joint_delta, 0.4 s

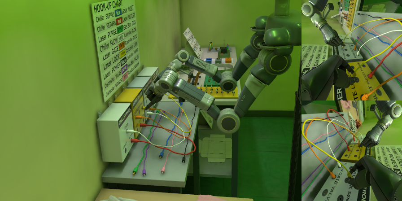R joints 20 41 -29 83 51 -73 -88, 626 -104 177, 67 0 -74, 0 100 0, 2, tips 13 35 124, 16 58 125, 6 45 62, -10 43 56, -22 42 51. L joints 10 39 -13 83 44 -78 -93, 627 104 177, 67 0 -75, 0 100 0, 2, tips 13 -35 125, 16 -57 126, 7 -45 62, -10 -43 56, -22 -42 51. Torso joints 648. Base. Camera 266 1499 730, 23 -91 -34, -97 -21 -8

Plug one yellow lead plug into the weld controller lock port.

R497478499475496548461498t503511497i502489496m500500500r500500500l501499501 L499480499481497537474499t502484495i502515495m500500501r500501500l501501501 B500500500
